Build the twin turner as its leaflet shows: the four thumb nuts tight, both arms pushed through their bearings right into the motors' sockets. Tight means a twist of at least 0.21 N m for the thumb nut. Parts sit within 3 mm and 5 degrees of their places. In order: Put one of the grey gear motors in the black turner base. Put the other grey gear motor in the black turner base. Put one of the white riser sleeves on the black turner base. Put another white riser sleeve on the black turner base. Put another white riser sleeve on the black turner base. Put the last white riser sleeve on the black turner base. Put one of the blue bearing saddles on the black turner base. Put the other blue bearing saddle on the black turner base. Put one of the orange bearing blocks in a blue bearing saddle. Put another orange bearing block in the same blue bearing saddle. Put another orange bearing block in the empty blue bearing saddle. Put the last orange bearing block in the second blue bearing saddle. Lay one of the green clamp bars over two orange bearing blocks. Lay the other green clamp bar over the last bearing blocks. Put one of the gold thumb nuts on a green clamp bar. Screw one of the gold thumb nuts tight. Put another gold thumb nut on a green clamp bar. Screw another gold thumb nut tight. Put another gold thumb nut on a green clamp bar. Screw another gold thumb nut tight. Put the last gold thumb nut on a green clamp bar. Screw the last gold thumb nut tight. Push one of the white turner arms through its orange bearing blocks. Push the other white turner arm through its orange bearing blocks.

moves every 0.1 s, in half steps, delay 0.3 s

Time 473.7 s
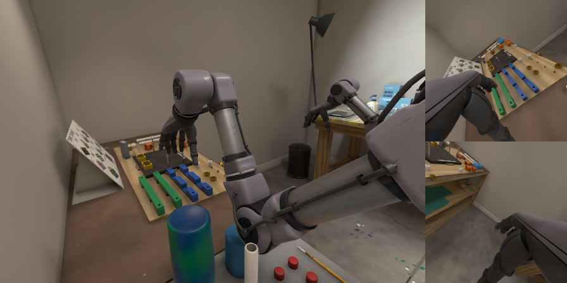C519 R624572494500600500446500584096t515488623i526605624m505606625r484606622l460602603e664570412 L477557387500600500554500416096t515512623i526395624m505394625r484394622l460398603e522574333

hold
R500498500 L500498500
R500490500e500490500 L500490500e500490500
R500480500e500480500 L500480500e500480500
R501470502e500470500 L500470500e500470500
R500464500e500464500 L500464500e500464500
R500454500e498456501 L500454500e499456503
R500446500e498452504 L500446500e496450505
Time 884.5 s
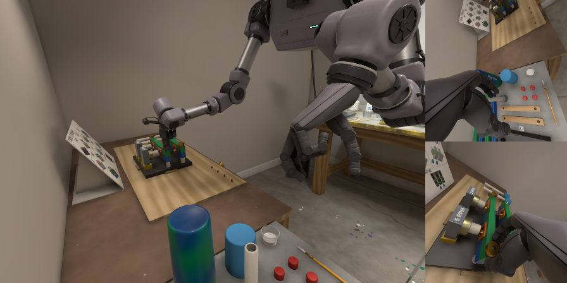C519 R439582480499600500479500598040t516519624i523573625m505575625r489540564l473538557e521524484 L546543328517592466587470461065t515493625i524414625m505413625r489460566l473463560e616526373

R503502501502422499500
R500500500500416500500
R500500500500414500500
R501500502500420500500
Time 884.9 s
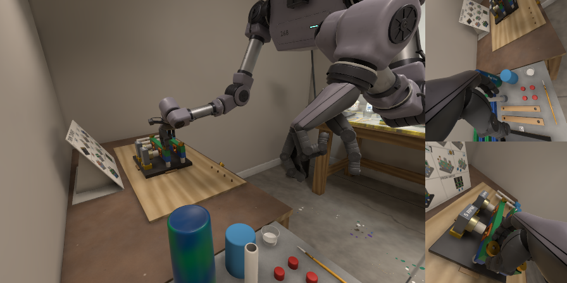C519 R439582480500600500457500590036t515521624i523573625m505572625r489540566l473538559e526527487 L546543328517592466587470461065t515493625i524414625m505413625r489460566l473463560e616526373

R502500499498434501500
R500498500498454501500
R500498500498474501500
R500500500
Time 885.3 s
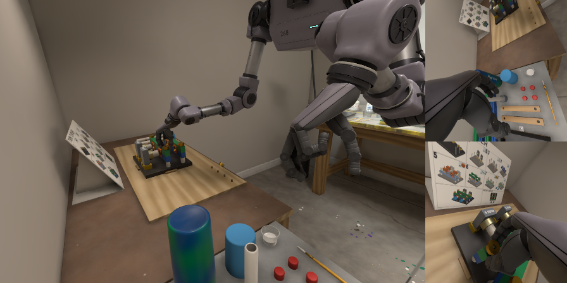C519 R439582480500600501411500545036t515521624i523573625m505572625r489540566l473538559e536532498 L546543328517593466587470461065t515493625i524414625m505413625r489460566l473463560e616526373

hold
hold
R496500498
R495500496i500498500m500499500
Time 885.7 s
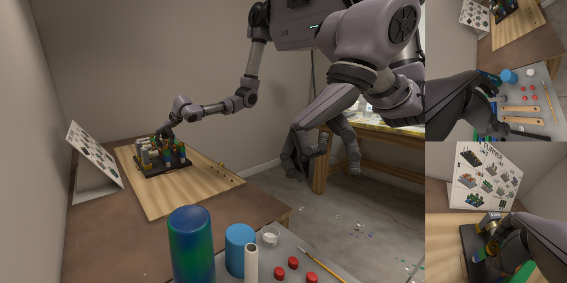C519 R439582480500600500405499530036t515521624i523573625m505572625r489540566l473538559e538532504 L546543328517592466587470461065t515493625i524414625m505413625r489460566l473463560e616526373

R495500496t500504500i499494500m500495500
Rt500507500i499491500m500492500
Rt500510500i499490500m500490500
Rt500510500i499494500
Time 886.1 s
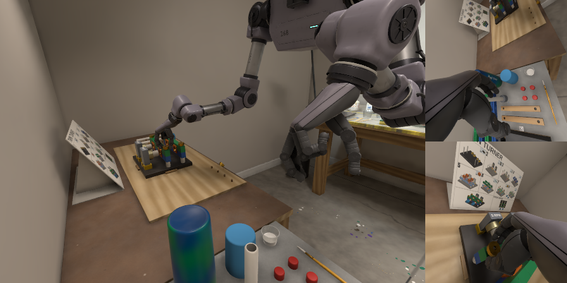C519 R438582479500600500405500530035t515521624i523572625m505572625r489540566l473538559e538532503 L546543328517592466587470461065t515493625i524414625m505413625r489460566l473463560e616526373

Rt499500500i500498500m500500499
Rt501512496i499493497m500495497r500500499l500500499
Rt502524491i499488495m500489495r500500497l500500497
Rt503532488i499484494m500486494
Rt503530488m500486494r500500497l500500498
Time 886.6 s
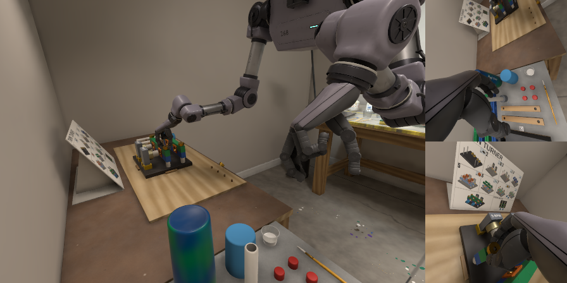C519 R438582479499600500405499530023t515526625i522564626m505564626r489540566l473538559e538532503 L546543328517592466587470461065t515493625i524414625m505413625r489460566l473463560e616526373

R498500501500506500500t503531488i499483494m500485494r500500497l500500498
R498500501500528500500l500500498
R498500501500552500500r500500497l500500498
R501500502500566500500
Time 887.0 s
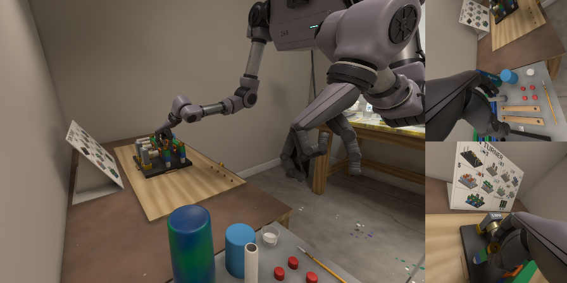C519 R438582479500600500405500530020t515528624i522563625m505564625r489540563l473538557e538532503 L546543328517592466587470461065t515493625i524414625m505413625r489460566l473463560e616526373

R502500503502566499500t508531488i499485495m500484493r500501497l500501498
R502500503502556499500
R503500505502542499500t512531488i499486495m500482492r500501498l500501498
R505500507502526499500
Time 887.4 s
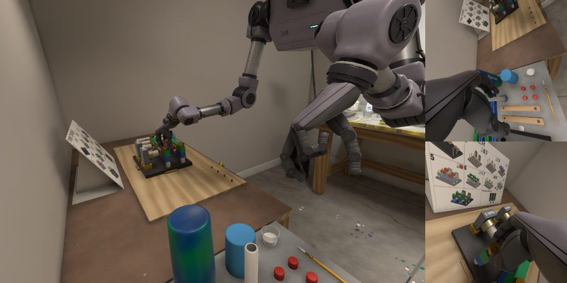C519 R438582478499600499419500558020t510528624i522561625m505565625r489540559l473538554e534531496 L546543327517592466587470461065t515493625i524414625m505413625r489460566l473463560e616526373

Rt514531488i499487495m500481492r500501499l500501498
hold
Rt516532487m500481491r500502499l500501499
Rt512524493i499490497m500485494r500501500
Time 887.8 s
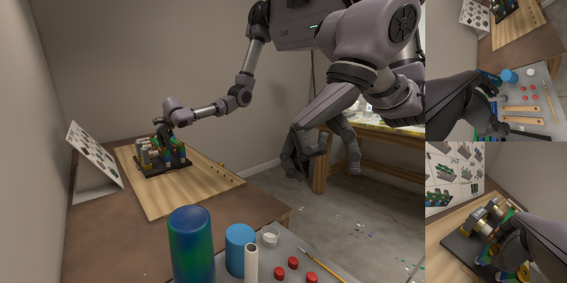C519 R437582478499600500439500580020t508528624i522560625m505566626r488541557l473539552e529529490 L546543327517592466587470461065t515493625i524414625m505413625r489460566l473463560e616526373

Rt496506498i500498499m500495498r500499500
Rt493495501i500502501m500501501l500499501
Ri500503500m500501500
R506502505t494497500m500501500
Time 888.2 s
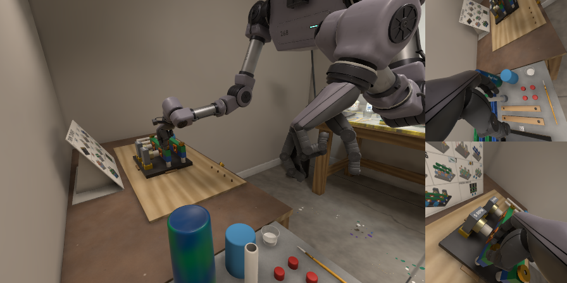C519 R437582478499600500440500580015t520532623i521559624m505566625r488543556l472540551e529529489 L546543327517592466587470461065t515493625i524414625m505413625r489460566l473463560e616526373

Rt494499499i500501500m500502500
Rt494499499i500502500m500504500
Rt497496499i501508500m500506500r500499503l500500502
Rt502495500i501511500r500499505l500499505
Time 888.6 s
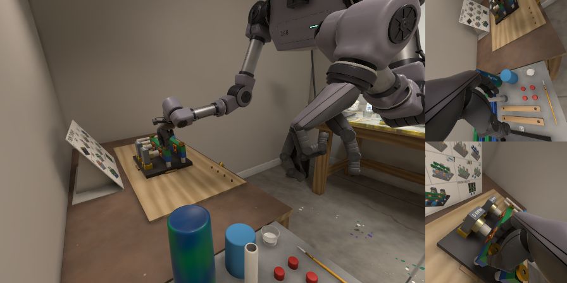C519 R438582479499600500441499581024t514525625i522563625m505567626r488542556l472539551e529529490 L546543328517592466587470461065t515493625i524414625m505413625r489460566l473463560e616526373

Rt505497500i501508500r500499505
Ri500502500m500500499r500499506l500499505
Rt503501500r500500505
R500500500500496500500
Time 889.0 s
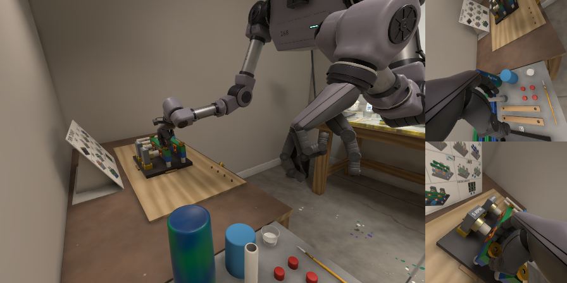C519 R438582479500600501441499581035t509521624i523570625m505573626r489541559l473539554e529529490 L546543328517592466587470461065t515493625i524414625m505413625r489460566l473463560e616526373

R500500500500474500500t501501501l500500501
R500500500500448500500r500500501
R501500502500434500500t501500500l500500501
R500500500500434500500
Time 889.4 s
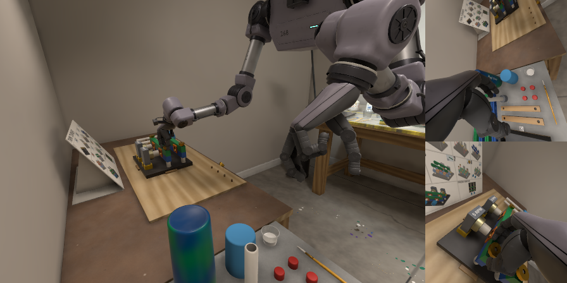C519 R438582479500600500440499580036t514521624i523572625m505573625r489540565l473538559e529529490 L546543328517592466587470461065t515493625i524414625m505413625r489460566l473463560e616526373

R500500500500444500500
R500500500498458501500
R502500499498476501500
hold
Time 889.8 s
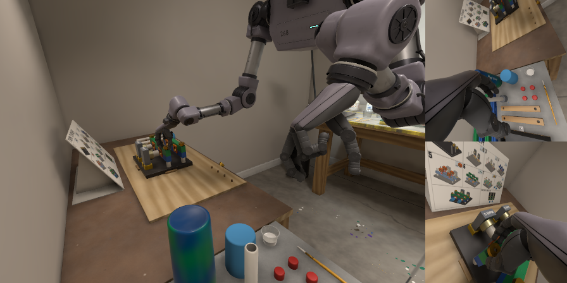C519 R438582479500600501413500549036t515521624i523572625m505573625r489540566l473538559e536532498 L546543328517593466587470461065t515493625i524414625m505413625r489460566l473463560e616526373

hold
hold
R501498502
R504498502t500501500i500499500m500499500
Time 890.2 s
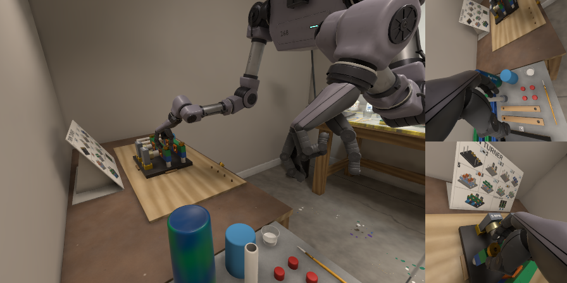C519 R438582479499600501405499530036t515521624i523572625m505573625r489540566l473538560e538532503 L546543328517592466587470461065t515493625i524414625m505413625r489460566l473463560e616526373

Rt500504500i500495500m500495500
Rt500508500i499492500m500492500
Rt500510500i499490500m500490500
Rt500505500i500495500m500490500
Rt500501500i500499500m500500501
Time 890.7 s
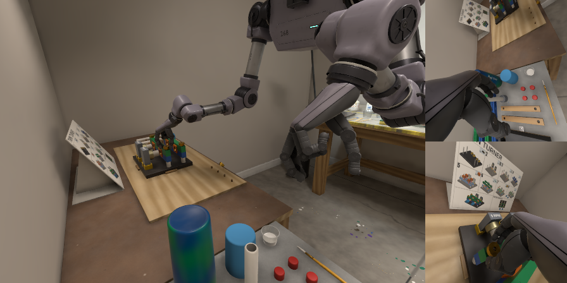C519 R439582479499600500405499530035t515522624i523572625m505572625r489540566l473538560e538532503 L546543328517592466587470461065t515493625i524414625m505413625r489460566l473463560e616526373

Rt501512497i500494498m500496498r500500499l500500499
Rt503525492i499489496m500491495r500500497l500500497
Rt504533486i499484494m500486492
R500500500t503532487m500486493r500500497l500500498
R500500500500504500500t503532487i499484494m500485493r500500497l500500498
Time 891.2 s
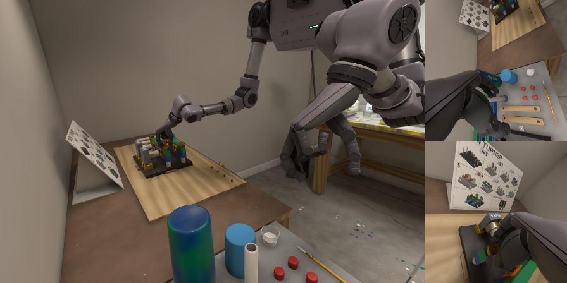C519 R439582479499600500405499530024t515525625i522564626m505564626r489540566l473538560e538532503 L546543328517592466587470461065t515493625i524414625m505413625r489460566l473463560e616526373

R498500501500528500500l500500498
R498500501500552500500r500500497l500500498
R498500501500566500500
R501500502502566499500t508532488i499485495m500483493r500501497l500501498
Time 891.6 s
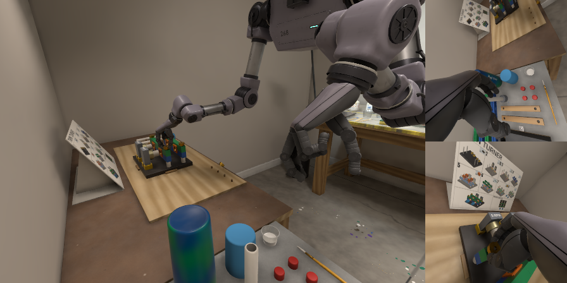C519 R439582479499600500405499531020t515528624i522563625m505564625r489540562l473538556e538532503 L546543328517592466587470461065t515493625i524414625m505413625r489460566l473463560e616526373

R502500503502558499500
R503500505502544499500t512531488m500481492r500501498l500501498
R505500507502526499500
Rt514532487i499487495m500480491r500501499l500501498
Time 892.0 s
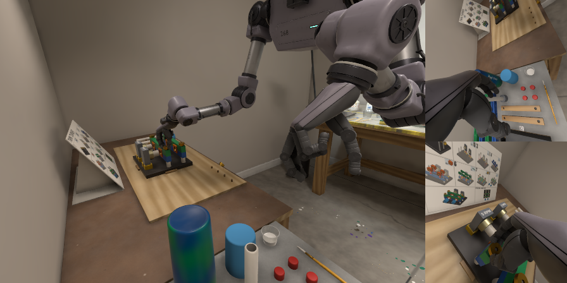C519 R438582478499600500425500567020t509529624i522561625m505566625r489540559l473538554e533531494 L546543327517592466587470461065t515493625i524414625m505413625r489460566l473463560e616526373

hold
Rt516532487r500501499l500501499
Rt512525492i499490497m500485494
Rt504509498i500497499m500495498
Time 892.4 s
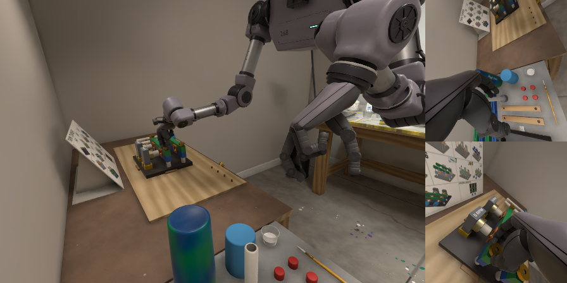C519 R438582478499600500440499580020t507529624i522560625m505566626r488542557l472539552e529529490 L546543327517592466587470461065t515493625i524414625m505413625r489460566l473463560e616526373

Rt499500500i500500499m500501500r500499501l500499501
Rt500499500i500500499
Ri500499499
Rt499500499i500499500m500502500
Rt499498499i500501500m500504500
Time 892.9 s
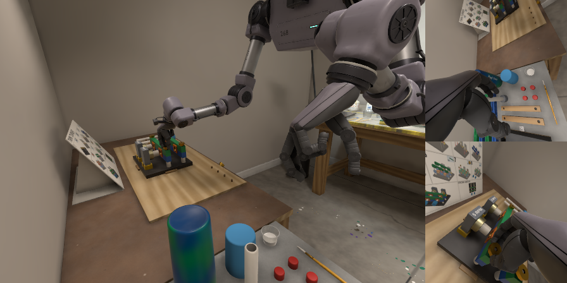C519 R439582479499600501440499580022t509527624i522563625m505565625r488542556l472540551e530529490 L546543328517592466587470461065t515493625i524414625m505413625r489460566l473463560e616526373

Rt502494500i501506500m500506500r500499502l500500502
Rt505494501i501509500m500505500r500499505l500499505
Rt506497501m500502500r500499506
R500500500500496500500i500503500r500499506l500499504
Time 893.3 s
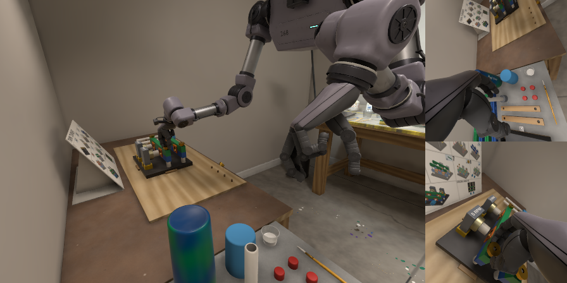C519 R439582479500600501441499581026t507526623i522565625m505569626r488542557l472539552e530529490 L546543328517592466587470461065t515493625i524414625m505413625r489460566l473463560e616526373

R500500500500472500500t503501500l500499503
R500500500500448500500r500500503
R503500501500434500500
R502500499500434500500l500500501
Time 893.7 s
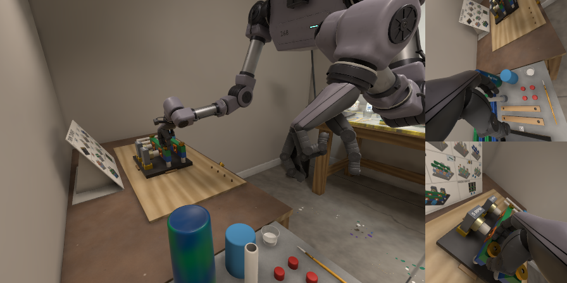C519 R439582479500600501440499580037t513521624i523573625m505573626r489540563l473538557e530529490 L546543328517592466587470461065t515493625i524414625m505413625r489460566l473463560e616526373

R500500500500444500500
R497500499498456501500
R499500498498476501500
hold
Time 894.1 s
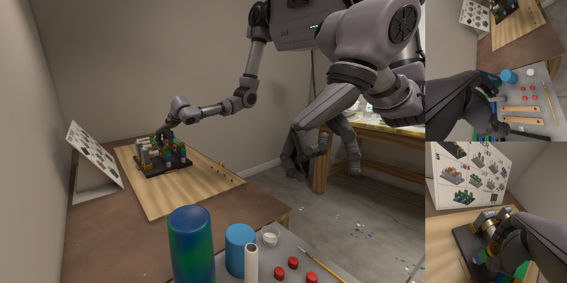C519 R439582479500600501410499544036t515521624i523573625m505573626r489540566l473537559e536532498 L546543328517593466587470461065t515493625i524414625m505413625r489460566l473463560e616526373

hold
hold
R501500502
Rt500501500m500497499
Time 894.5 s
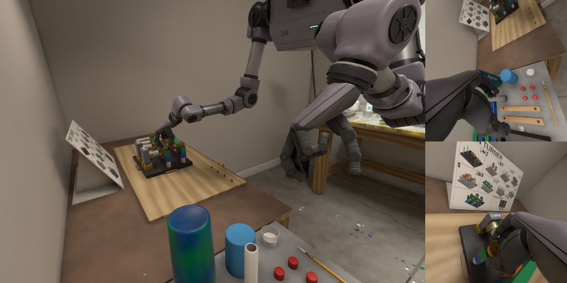C519 R439582479499600501405499530036t515521624i523573625m505573626r489540566l473537559e538532503 L546543328517592466587470461065t515493625i524414625m505413625r489460566l473463560e616526373

Rt500505500i500496500m500494499
Rt500508500i499493500m500491499
Rt500510500i499490500m500490500
Rt500502500i499489500m500496500
Rt501505499i500499500m500499499
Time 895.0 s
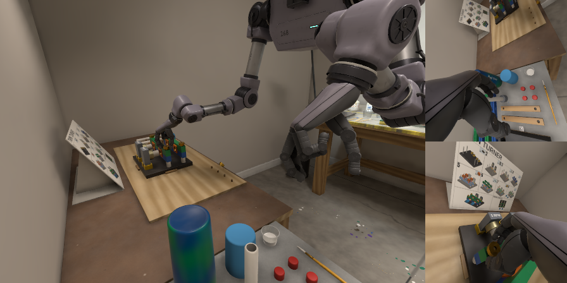C519 R439582479499600501405499531033t515523624i523572625m505570625r489540566l473537559e538532503 L546543328517592466587470461065t515493625i524414625m505413625r489460566l473463560e616526373

Rt502518495i500496498m500493497r500500498l500501498
Rt503529490i499491496m500488495r500500497l500500497
Rt502522492i499492497m500490496r500500497
Rt502523492i499490497m500488495r500500497l500500498
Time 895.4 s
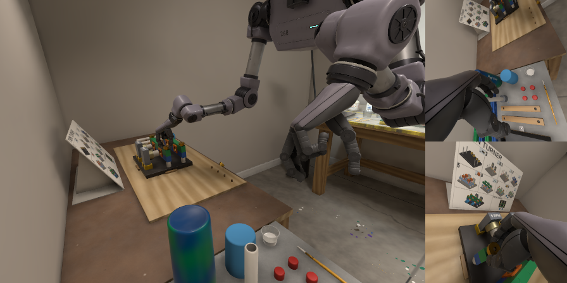C519 R439582479499600501405499531023t515525625i522564626m505564626r489540566l473537559e538532503 L546543328517592466587470461065t515493625i524414625m505413625r489460566l473463560e616526373

R498498501500504500500t502525491i499489497m500486495r500500497l500500498
R498498501500528500500r500500497l500500498
R498498501500552500500t502526491r500500497l500500498
R500500500500564500500t504527490i499489496m500486494r500501497l500501498
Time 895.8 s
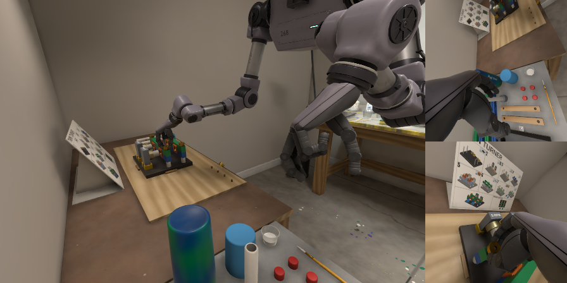C519 R439582479499600501405499531021t515528624i522564625m505564625r489540563l473538556e538532503 L546543328517592466587470461065t515493625i524414625m505413625r489460566l473463560e616526373

R501500502500566500500t507531488i499488496m500483492r500501497l500501498
R502500503502558499500t509532488m500481491l500501498
R503500505502544499500r500501498l500501498
R503500505502524499500t512531488
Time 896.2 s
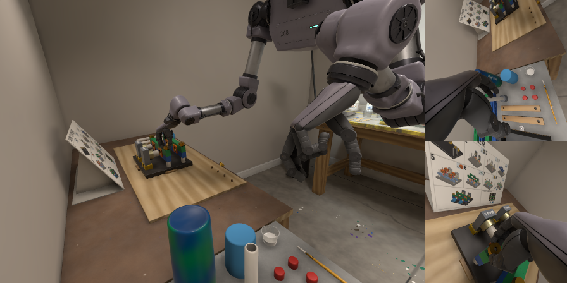C519 R439582479499600500418499557020t511529624i522563625m505565626r489540559l473538554e535531496 L546543327517592466587470461065t515493625i524414625m505413625r489460566l473463560e616526373

R500500500500510500500t511532487i499486495m500485493r500502499l500501499
hold
hold
R500500500500516500500
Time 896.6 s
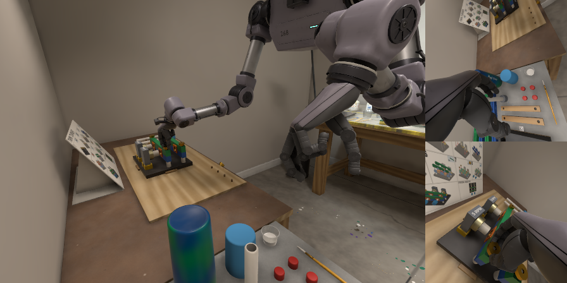C519 R439582479499600501440499580019t510529624i522564625m505563625r488542556l472539551e530529490 L546543328517592466587470461065t515493625i524414625m505413625r489460566l473463560e616526373

R500500500500532500500t512532487
R500500500500540500500
R499500498499540498500
R499500498499540498500t514532487
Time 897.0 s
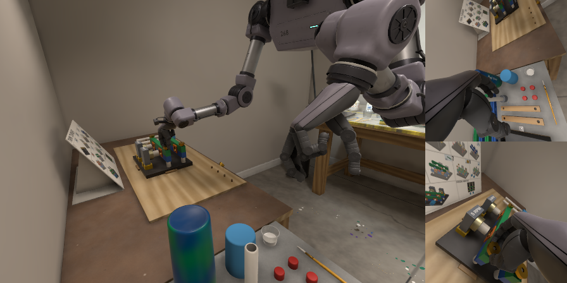C519 R439582479499600501444499583019t510529624i522564625m505563625r488543555l472540551e529529489 L546543328517592466587470461065t515493625i524414625m505413625r489460566l473463560e616526373

R499498498500538500500
R496498498500524500500t516532487i499484494
Ri498482494m500493497
hold
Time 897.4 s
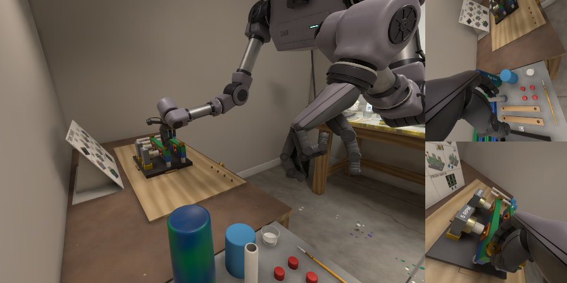C519 R439582480500600501468499595018t509529623i522565625m505561624r488543555l472540551e523526485 L546543328517592466587470461065t515493625i524414625m505413625r489460566l473463560e616526373

R488496496499502503500
hold
Rt515530487i498482493
Rt511523492i499486495m500494497
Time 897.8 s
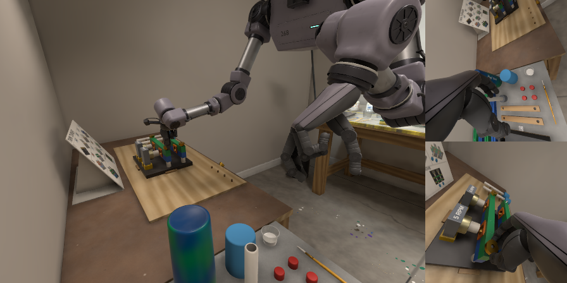C519 R441582480501600501478499598015t511531623i522565625m505558623r488543555l472540551e521524484 L547543328517592466587470461065t515493625i524414625m505413625r489460566l473463560e616526373

Rt504508498i499495499m500498499
Rt500499500i500501500m500501500
hold
R491498497i500501500m500501500
Rt502500500i500501500
Rt502499500i500503500m500502500
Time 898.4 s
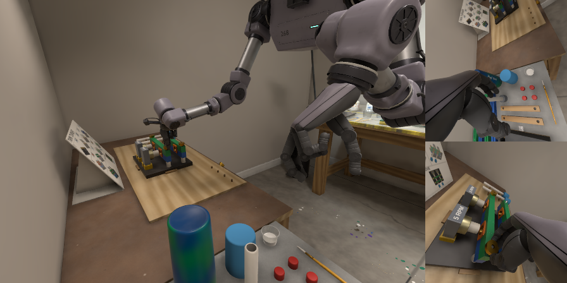C519 R440582480500600501479499598018t509530623i522566625m505559623r488543555l472540551e521524483 L547543328517592466587470461065t515493625i524414625m505413625r489460566l473463560e616526373

Rt504494500i501506500m500508500r500499503l500499502
Rt506492500i501506500m500511501r500497506l500498505
Ri500503500m500511501r500497506l501498505
R500500500t502498501i500499500m500506501r500498506l500499505
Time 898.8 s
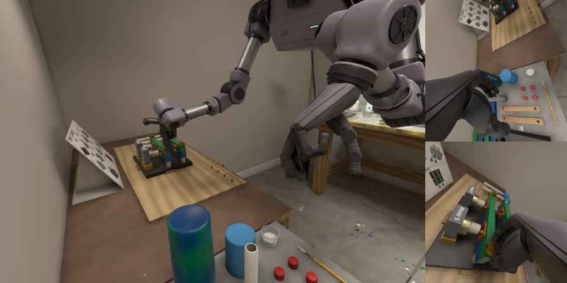C519 R440582479500600501479499598023t509527624i522568625m505562624r488543555l472540551e521524483 L546543328517592466587470461065t515493625i524414625m505413625r489460566l473463560e616526373

Ri500499500m500501501r500500505l500500504
R500500500500494500500m500498501
R500500500500466500500t500501500m500498500
R500502500500434500500
